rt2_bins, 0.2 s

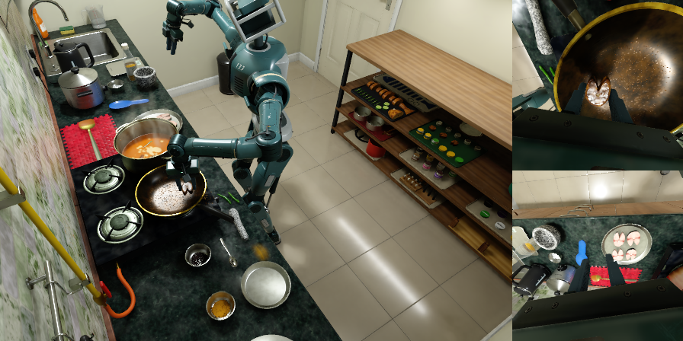R 384 -328 1206, 25 -9 -96, -41 89 -19, 30. L 418 426 1034, 0 0 -100, 99 -14 0, 41. Base. Camera 383 1293 1992, -18 -67 -72, -97 26 0

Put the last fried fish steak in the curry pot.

0 128 128 128 128 128 128 186 129 124 162 128 128 131 161 128 128 128
